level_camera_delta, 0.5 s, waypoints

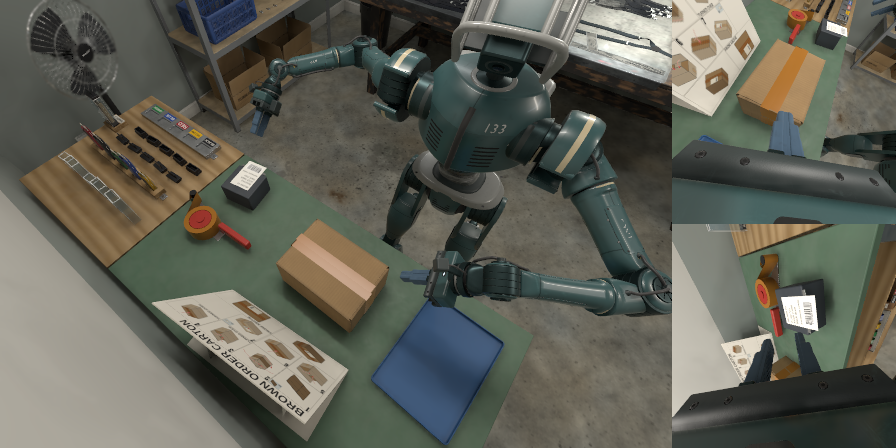R -288 778 848, -38 59 -71, 28 81 52, 31. L 142 719 297, -70 64 32, 41 -1 91, 0. Base. Camera 1830, -3 85 52, 100 3 0

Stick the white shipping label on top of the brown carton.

R490585485 L500500500 B500500500
